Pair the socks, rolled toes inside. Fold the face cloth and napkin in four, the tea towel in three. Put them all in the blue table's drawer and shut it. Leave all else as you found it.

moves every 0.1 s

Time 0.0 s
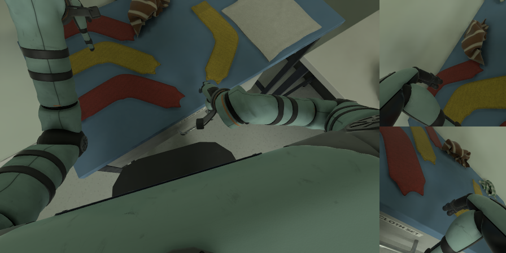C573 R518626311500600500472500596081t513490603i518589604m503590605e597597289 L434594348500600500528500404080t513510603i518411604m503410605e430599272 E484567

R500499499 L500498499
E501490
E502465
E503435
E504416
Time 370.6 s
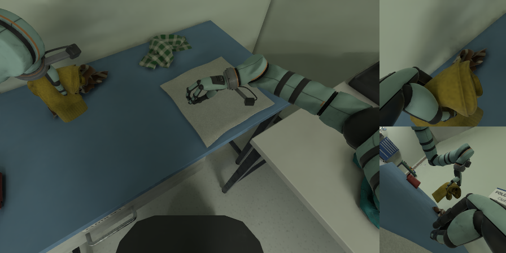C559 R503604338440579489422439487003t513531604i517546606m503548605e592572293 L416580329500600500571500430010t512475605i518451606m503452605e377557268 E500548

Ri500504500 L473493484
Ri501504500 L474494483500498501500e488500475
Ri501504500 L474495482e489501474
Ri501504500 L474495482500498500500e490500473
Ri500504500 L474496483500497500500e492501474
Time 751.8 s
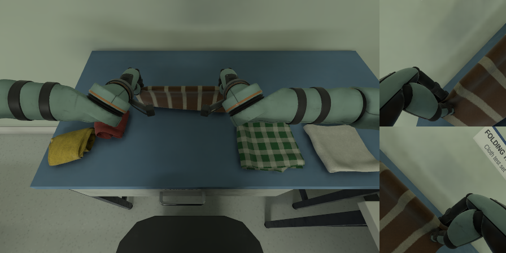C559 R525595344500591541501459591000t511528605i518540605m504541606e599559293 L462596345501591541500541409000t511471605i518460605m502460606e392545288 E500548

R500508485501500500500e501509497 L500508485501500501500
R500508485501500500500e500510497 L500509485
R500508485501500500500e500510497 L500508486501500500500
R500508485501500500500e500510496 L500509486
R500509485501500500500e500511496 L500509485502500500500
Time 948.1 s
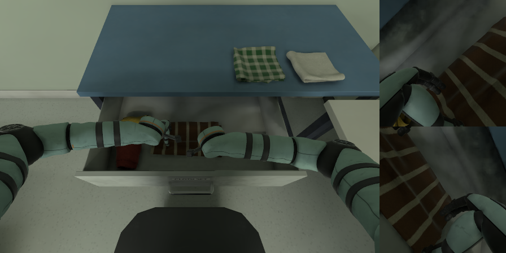C561 R523653319518598488501511599057t512504604i518575606m503575605e585593282 L478656328509599488500488401058t512496604i518425606m503425605e408583287 E500550

R503501513508500510500 L484495499508501505500
R503501512508500510500 L484495499508501505500
R503500510507500509500 L486496499508501505500
R503500508505500507500 L489497499506500504500
R502500505504500505500 L492498499504500503500
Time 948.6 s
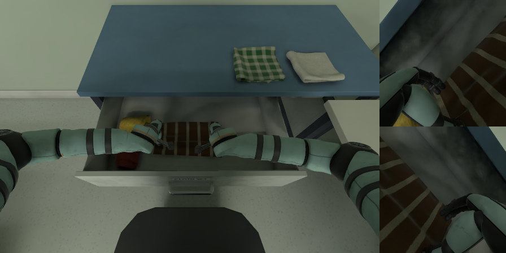C561 R524654325502600500501500600057t512504604i518575606m503575605e592592280 L470654328501600501500501400058t512496604i518425606m503425605e403583283 E500550

R501499502
R500498500501500501500
L500498499
R500499499
hold
R500500499 L500500499
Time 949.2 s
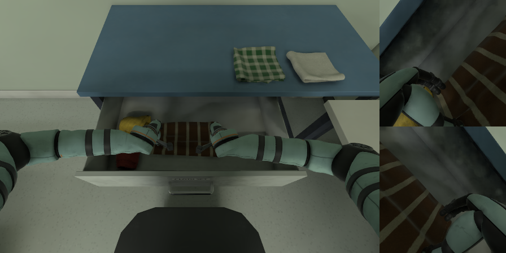C561 R524654326500600502501498600057t512504604i518575606m503575605e593592279 L469654328500600502499502400058t512496604i518425606m503425605e402583283 E500550

R500502500 L500502499
R500504500 L500505499
R500506499 L500506499
R500507499 L500507499
R501507499 L500508499
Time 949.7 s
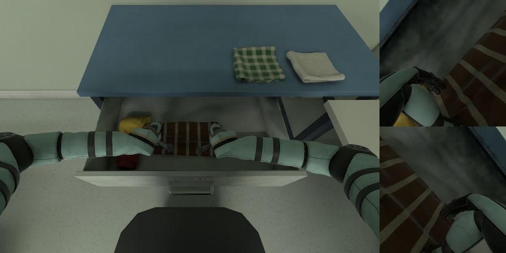C561 R524658326500600502501498600057t512504604i518575606m503575605e592593278 L469658328500600502499502400058t512496604i518425606m503425605e403585282 E500550

R501507499e497500501 L500508499
R500507499e497500502 L500507500
R500507499 L500507500
R500507499 L500507499
R500505499 L501504499
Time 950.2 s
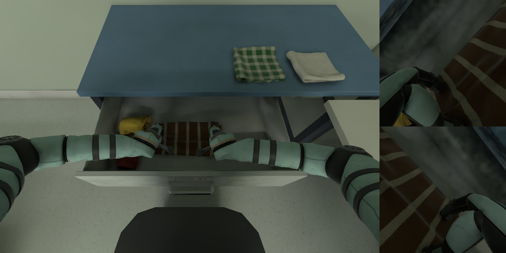C561 R524662326500600502501498600057t512504604i518575606m503575605e591594278 L469663328500600502499502400058t512496604i518425606m503425605e405587281 E500550

R500502499 L501503499
R500500499 L500501499
hold
Rt501499500
hold
R500499500
R500499501 L500499501m500501501
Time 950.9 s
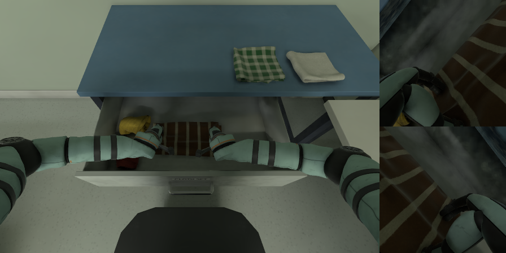C561 R524663326500600502501498600058t513504604i518575606m503575605e590594278 L469664328500600502499502400058t512496604i518425606m503425605e405588281 E500550

R500499502 L500499502e502497504
R500499504 L500499503
R500499505 L500499505
R500499506 L500499506m500499500
R500499507 L500499506m501498500
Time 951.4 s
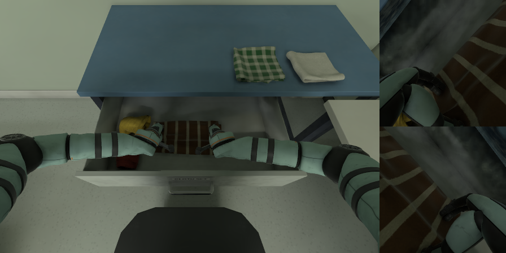C561 R524663328500600502501498600059t513503604i518575606m503574605e589594279 L469664330500600502499502400057t512496604i518425606m503427606e406587283 E500550

R500499507 L500499505
R501498507t500501501 L500499506
R500498507t500502501 L500499506m500498500
R500499507 L500499506
R500499506t500504500i500499500m500499500 L500499506
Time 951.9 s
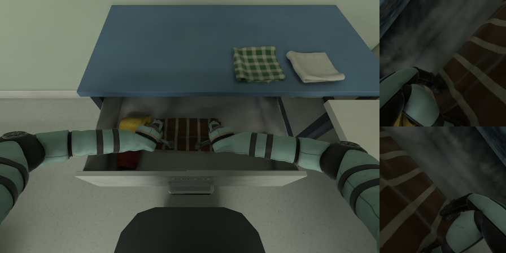C561 R524663333500600502501498600059t513503605i518575606m503575605e588593281 L469664334500600502499502400058t512496604i518425606m504425605e407586284 E500550

R500499506t500511499i500494500m500496499 L500499506m499499500
R500499507t501520498i500488500m500493499 L501499506
R500499507t501520497i500487499m500492499 L501499506
R500499507t501513498i500490498m500492499e496496506 L500499506
R500499507i500494499m500492500 L500498505
